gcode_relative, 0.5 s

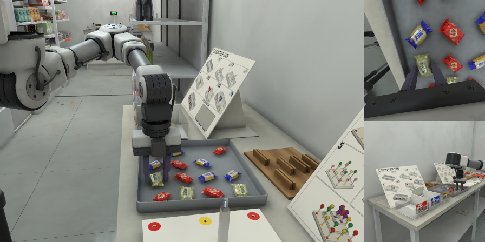R 508 -131 870, -1 0 -100, 97 -25 -1, 35. Base. Camera 274 -707 1247, 44 83 -35, 89 -46 2

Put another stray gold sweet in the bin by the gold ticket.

G91 G1 X3.8 Y11.0 Z38.0 A0.0 B0.0 C0.0 S31.1
